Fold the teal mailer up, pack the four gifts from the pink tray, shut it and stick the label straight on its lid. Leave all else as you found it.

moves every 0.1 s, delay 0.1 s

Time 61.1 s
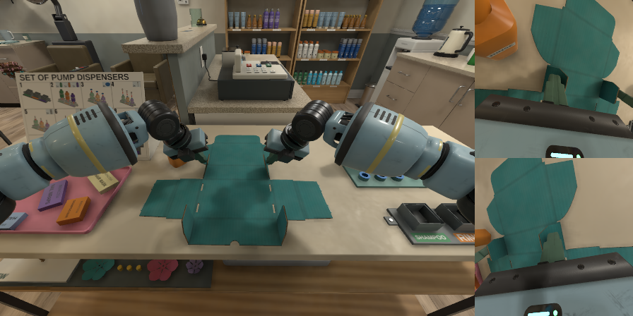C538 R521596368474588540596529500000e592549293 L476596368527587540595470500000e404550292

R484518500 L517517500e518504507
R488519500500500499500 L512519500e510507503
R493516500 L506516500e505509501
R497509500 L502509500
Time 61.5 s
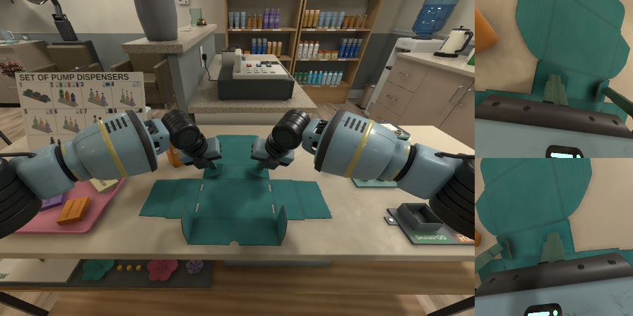C538 R516603368476588540597526500000e587551295 L481602368524588540596474500000e409551294

R502490500 L499490500
R505472500500500499500 L496472500500501501500
R510456500500500495500 L490456500500500505500
R513455499500500492500e499470501 L487455499500500509500e503470502
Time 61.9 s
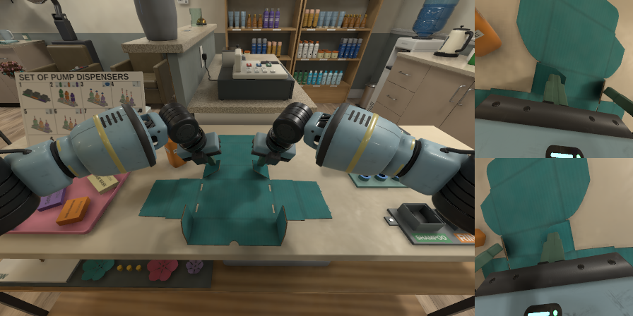C538 R517595368478589541597524500000e588549295 L480595368523588541597475499000e409550294

R509470500500500494500 L491471500e502478501
L497491500
hold
hold
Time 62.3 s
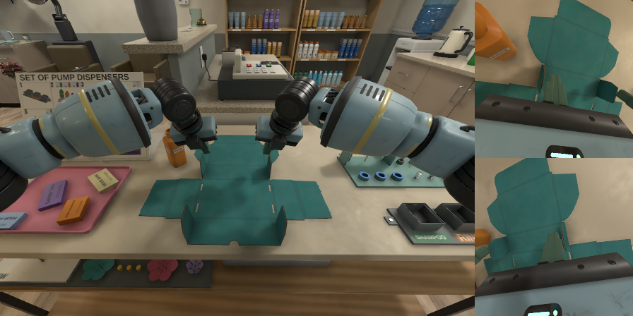C538 R520585368484590541598517500000e587541295 L477585368517590541598482499000e409542294

hold
hold
R500500500
R501500499 L500500499500501501500
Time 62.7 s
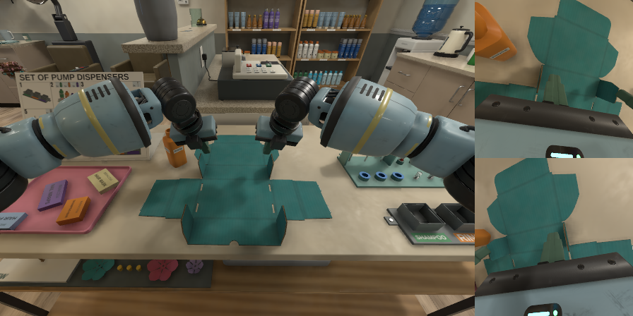C538 R520585368484590541598517500000e587541295 L477585368517590541598482499000e409542294

R508500496499500500500 L502500494499507503500
R516499493498500499500 L505500488498514504500
R520499491497499499500 L506500485498517505500
R520499491496499499500 L506500484498517506500
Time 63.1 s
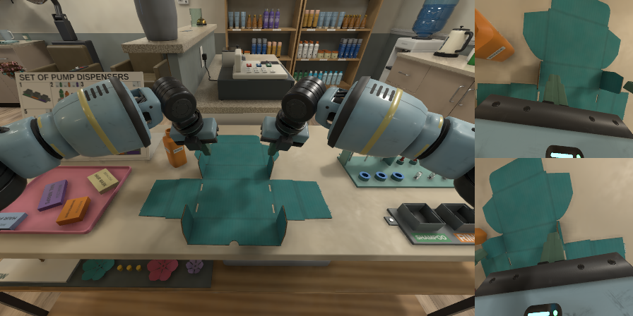C538 R526585365485591538599516500000e592541293 L478585363518592536598487483000e409541294

R519500491495500498500 L506500485498517506500
R519500491495500498500 L506500484498518505500
R519500490495499498500 L506500485498518505500
R518502490495499498500 L506500485497517505511
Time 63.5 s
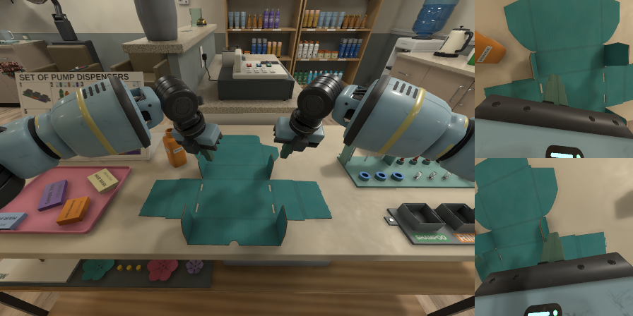C538 R535585361487594532599513500000e597541291 L481585357519594528590494457000e409541294

R518503489495500498500e510497495 L506500485497517505500
R517504489495500498500e511497494 L506500484498517505522
R517504488495500498500 L506501484498517506500
R517506488495500498500 L506501485498517506510e506494502
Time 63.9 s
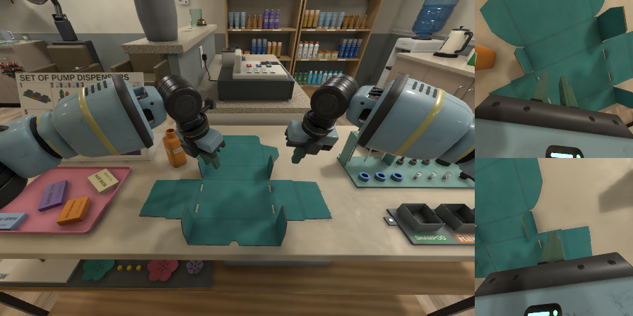C538 R541586357490596525599511499000e601540289 L483585351519596521579498438022e410540294

R517506488496500498500 L507500485498517505500
R516507487495499498500 L506501485498517505510
R515506488495499498500 L505504485497517505500
R516506488495500498500 L505505486498517505510
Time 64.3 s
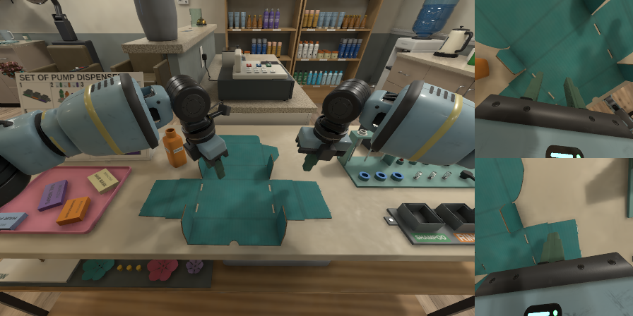C538 R549589352493598519600508499000e606541286 L486586344515598513560502420042e412539295

R516507488495500498500 L505509487498517505500
R516507487495500498500 L505512489498518505511
R516507488495500498500 L503514492498518506500
R516507488495499498500 L502515495498517506510
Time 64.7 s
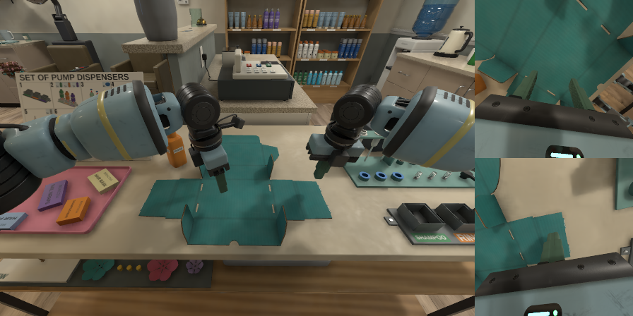C538 R556592346496599512600505499000e610542284 L488590339510599507536502407063e414540296

R515508488495499498500 L502516497498517505500
R514510489495500498500 L501516499498517505507
R512514491495500498500e505501496 L500516500498516505500
R510516493496500499500 L499517500498515505500e510503502
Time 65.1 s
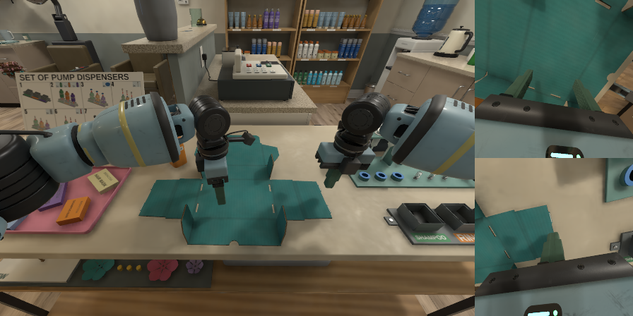C538 R563597341499600503600501499000e614543281 L488598338503600501507501400080e420544297

R506518496497500499500 L500517500499509503500e506503501
R503519498498500499500 L500515500500503501500
R501516499 L500513500
R500510500 L500510501
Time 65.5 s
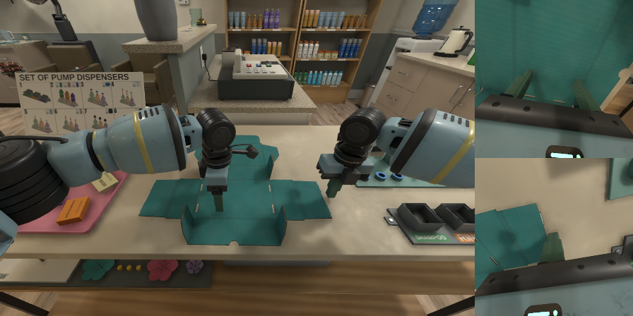C538 R564604340500600500600500499000e614545281 L488604338500600500499500400080e421545297

R500508500500500500500 L500508500
R500507500 L500507500
R500505500 L500508500
hold
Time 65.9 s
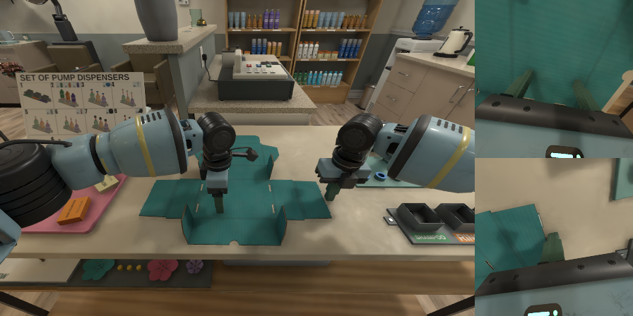C538 R565606340500600500600500499000e614547281 L488605338500600500499500400080e422547298

hold
R496504500 L500510500
R492503500 L500512500
R490503500 L500513500
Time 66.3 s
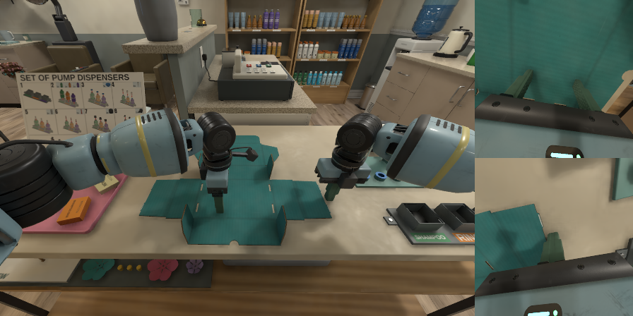C538 R564606340500600500600500499000e614547281 L488605338500600499499499400080e422547298

R492501500
R494496500
R494490500
R493486500500499505500
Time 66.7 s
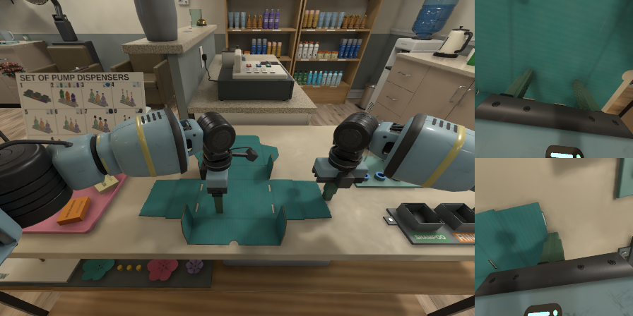C538 R562605340501600500600499499000e613547282 L488605338500600499499499400080e422547298

R491485500500499510500
R489486500500499514500
R488488500500499518500
R486492501500499520500
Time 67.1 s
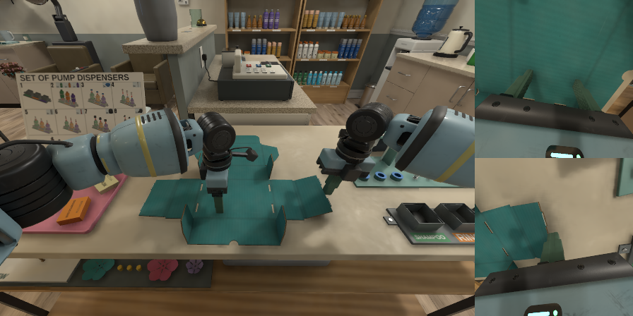C538 R561599340487599501599513499000e615546280 L488605338500600499499499400080e422547298

R484495501500499520500
R480498501500499519500e506508494
R477499501499500517500
R477491501499500513500
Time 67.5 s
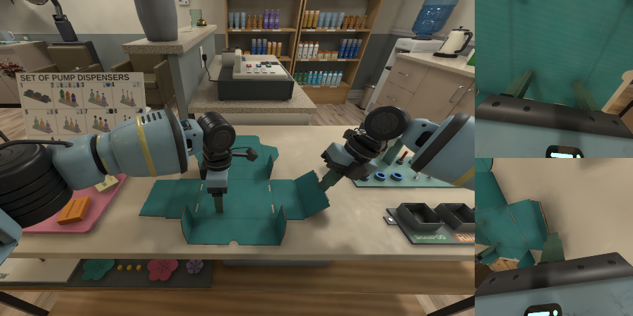C538 R555596340460592500592540500000e620550276 L488605338500600499499499400080e422547298

R474483501500500509500
R471481501500500505500
R469482501
R467484501
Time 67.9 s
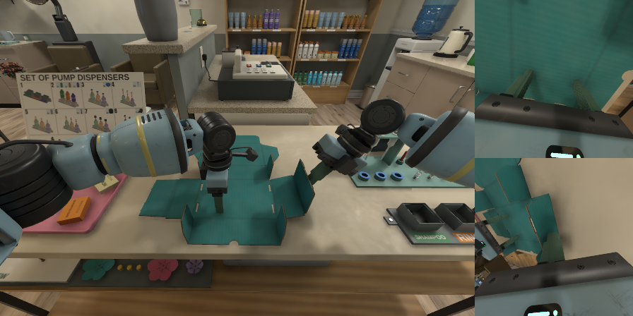C538 R544589340450587500587550499000e618550278 L488605338500600499499499400080e422547298

R465486501e482491515
R464490501500500498500e479491516
R466494501500500496500e477492516
R478498501e485494510
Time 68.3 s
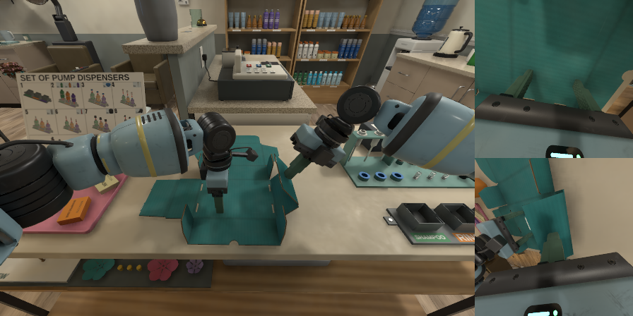C538 R529584340452588501588548499000e610547284 L488606338500600499499499400080e422547298

hold
hold
hold
hold
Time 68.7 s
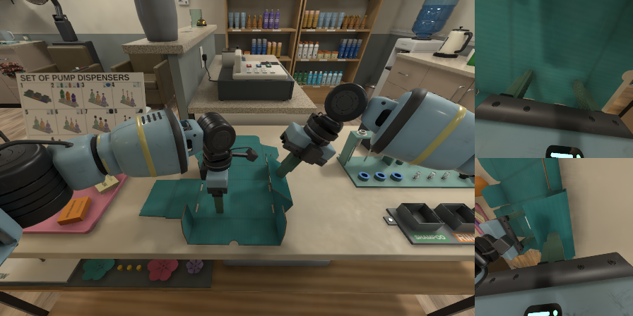C538 R525583340453588501588547500000e606546287 L488606338500600499499499400080e422547298

R499488488500499496500
R499476474499499492500
R498482462500500488500
R498499454500500486500
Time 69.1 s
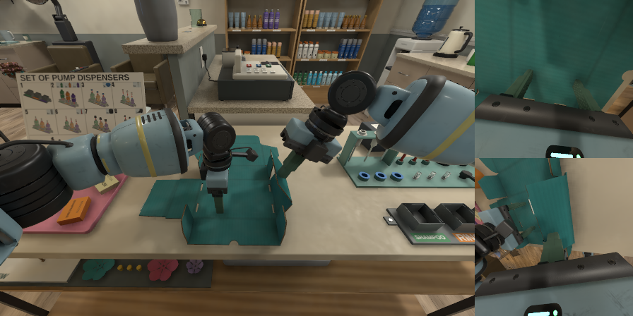C538 R525577332460592500592540500000e607542286 L488606338500600499499499400080e422547298

R498510452499500484500e500486499
R499517454499500484500e495488502
R499524458499500484500e491493505
R500531464499500484500
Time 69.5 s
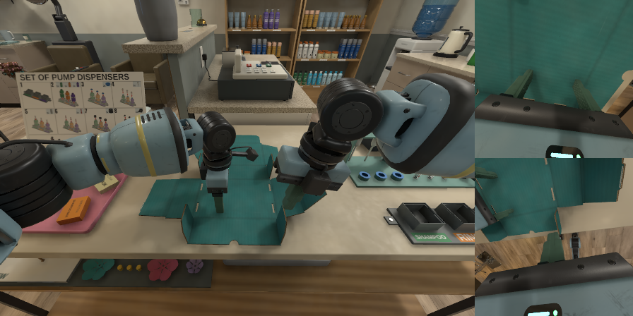C538 R524581311482598501598518500000e607535286 L488605338500600499499499400080e422547298

R500540477499500487500
R500543491499500491500
R500529502
R500509509500500499500
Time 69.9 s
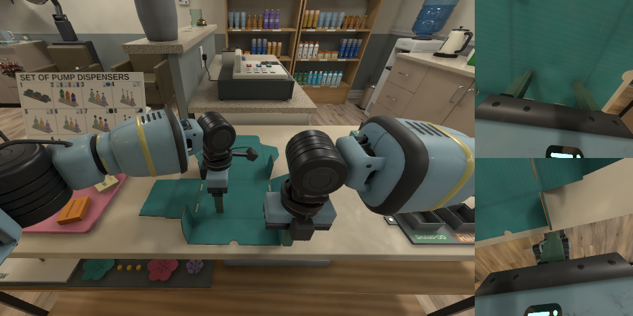C538 R524598302500600500600500500000e601539289 L488605338500600499499499400080e422547298

R500494512
R500486513501500500500
R500484516502500500500
R500486518502500500500 L500513500
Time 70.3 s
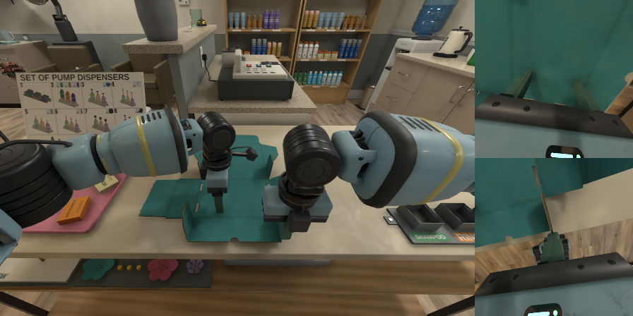C537 R524594306500600501600500500000e600539290 L488605338500600499499499400079e422547298

R500488520502500500500
R500490521503500500500
R501494523e496493501
R501498525502500501500
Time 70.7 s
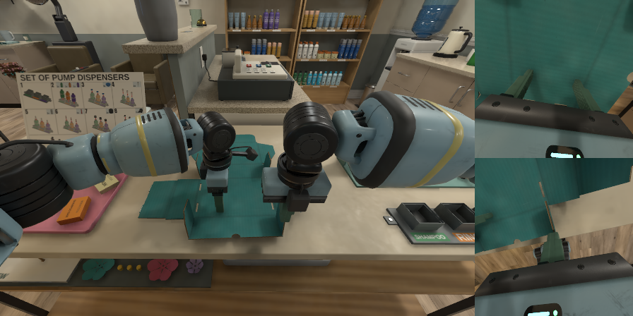C537 R524589313500600503600500500000e599536291 L488605339500600499499499400079e422547298

R501502526503500501500
R500507526
R500511525502500500500
R500515523
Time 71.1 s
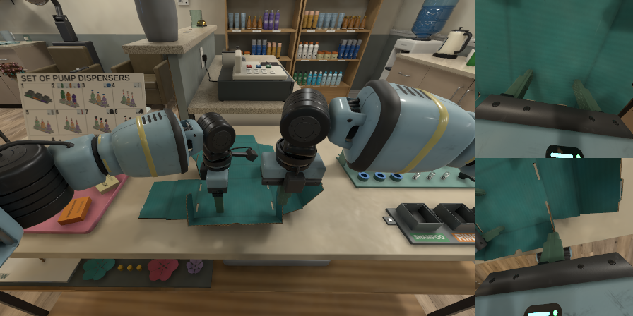C537 R524587323500600507600500500000e597535292 L488606339500600499499499400079e422547298

R500519521501500499500
R500519520
R501506522500500500500
R501491522501500500500e493493502
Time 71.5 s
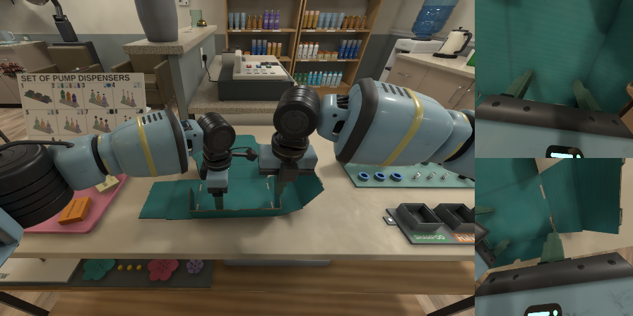C537 R524588332500600509600500499000e594536293 L488606339500600499499499400079e422547298

R500486516
hold
R500499502
hold
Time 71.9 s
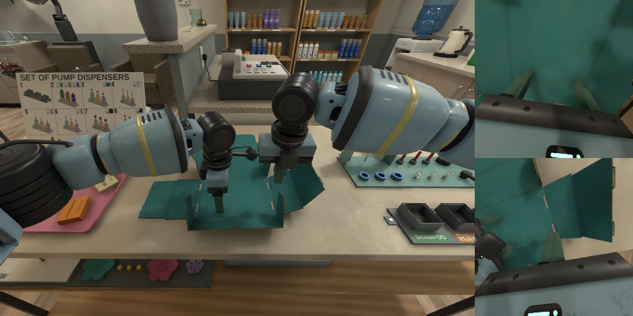C538 R524584336501599510600500499000e591533293 L488605338500600499499499400079e422547298

hold
hold
R500501502
hold
R500502502
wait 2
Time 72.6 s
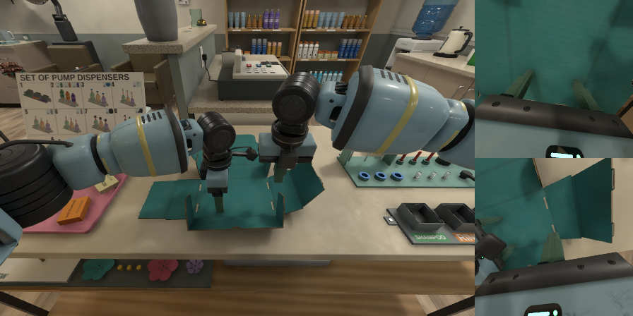C538 R524584336500599511600500499000e591533293 L488605338500600499499499400079e422547298

hold
R501497521502500500500
R502494542505500500500
R501494551506500500500
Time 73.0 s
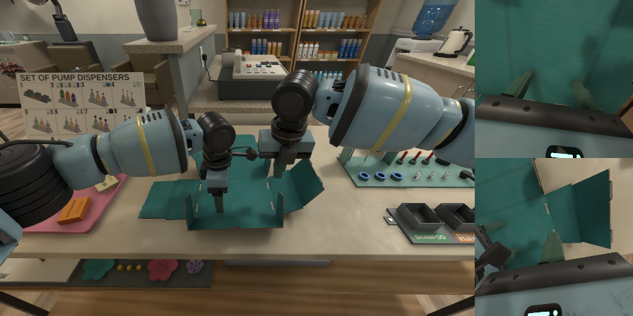C538 R524583342500599513600500499000e590533294 L488605338500600499499499400079e422547298

R501496551506500500500e477498506
R502500551506500500500e473499507
R502505551506500500500e471504506
R501514548506500500500e469510506
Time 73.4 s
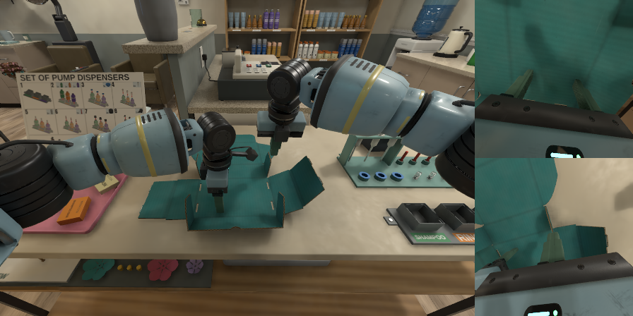C538 R525582364500598521600500499000e580533297 L488605338500600499499499400079e422547298

R501523544507500500500
R501535530505500500500
R501540514504500500500
R500529502
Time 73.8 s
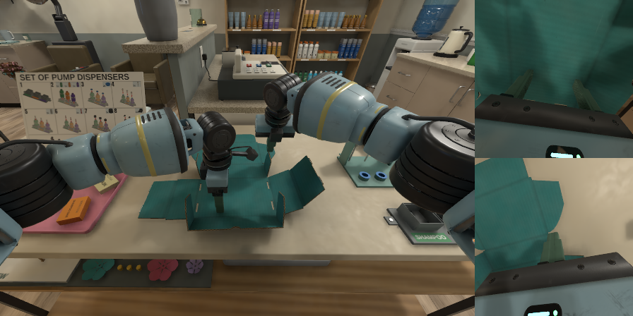C538 R525593379500596528600500499000e567539299 L488605338500600499499499400079e422547298

R500509494
R499498489
R499491486
R498488484
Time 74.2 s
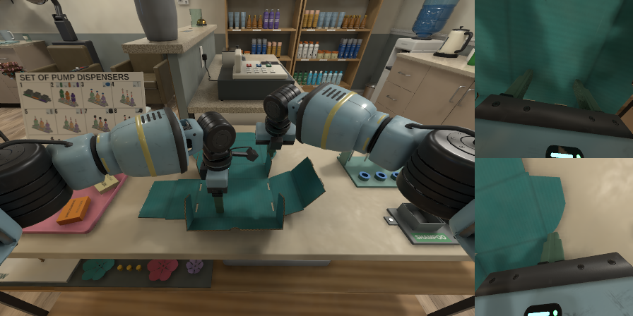C538 R525595377500595531600500499000e571542299 L488605338500600499498499400080e422547298

R498488482e515489497
R498490480498499500500e513488498
R499492479
R499495478501500500500
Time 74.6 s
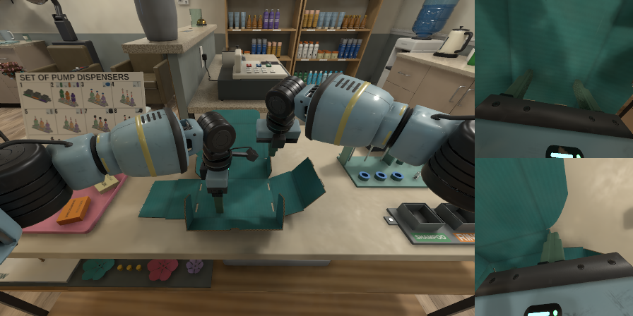C538 R525589370500595531600500499000e578538297 L488605338500600499498499400080e422547298

R499498477504500499500
R499501476505499499500
R498505476505499500500
R498509478504500500500
